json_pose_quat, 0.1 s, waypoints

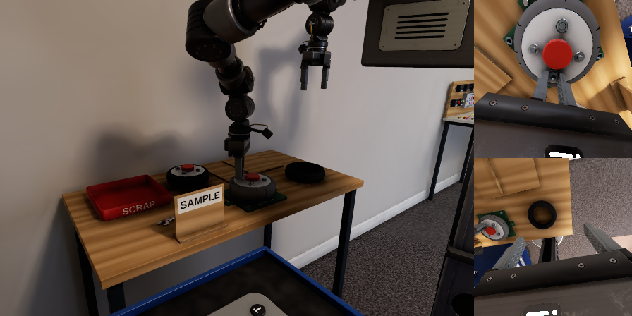R 440 -300 1170, 0 0 -100, -19 -98 0, 110. L 498 65 916, 0 0 -100, -45 89 0, 19. Base. Camera -58 769 1255, 60 -74 -30, -78 -63 1
{"right": {"position": [0.440, -0.300, 1.170], "rotation": [0.001, -0.996, 0.094, 0.000], "gripper": 0.110}, "left": {"position": [0.498, 0.065, 0.916], "rotation": [0.001, 0.230, -0.973, 0.002], "gripper": 0.019}, "base": [0.000, 0.000, 0.000]}

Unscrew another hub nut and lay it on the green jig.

{"right": {"rotation": [0.006, -0.995, 0.097, -0.003]}, "left": {"position": [0.497, 0.064, 0.918], "rotation": [0.001, 0.159, -0.987, 0.001], "gripper": 0.008}}
